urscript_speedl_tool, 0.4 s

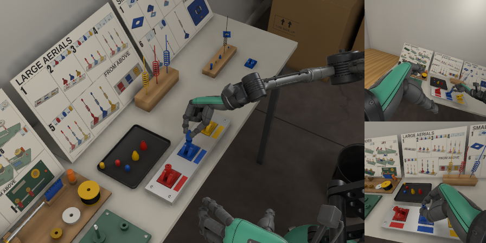R 18 971 803, -44 75 -50, -75 0 66, 1, tips 15 35 124, 17 56 125, 7 45 63, -10 43 56, -22 42 51. L 99 710 403, -4 57 82, 98 17 -6, 96, tips 15 12 123, 21 -106 124, 4 -106 125, -13 -107 122, -28 -104 102. Base. Camera 1081, 0 76 65, 100 0 0

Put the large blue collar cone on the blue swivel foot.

speedl(in_tool([-0.010, 0.000, 0.012, 0.01, 0.00, 0.01]), a=5) # right
rq_move(255) # right
set_thumb([0.000, 0.000, 0.000]) # right
set_index([0.000, 0.000, 0.000]) # right
set_middle([0.000, 0.000, 0.000]) # right
set_ring([0.000, 0.000, 0.000]) # right
set_little([0.000, 0.000, 0.000]) # right
speedl(in_tool([0.000, 0.000, 0.000, 0.00, 0.00, 0.00]), a=5) # left
rq_move(0) # left
set_thumb([0.000, 0.000, 0.000]) # left
set_index([0.000, 0.000, 0.000]) # left
set_middle([0.000, 0.000, 0.000]) # left
set_ring([0.000, 0.000, 0.000]) # left
set_little([0.000, 0.000, 0.000]) # left
set_base([0.000, 0.000, 0.000])
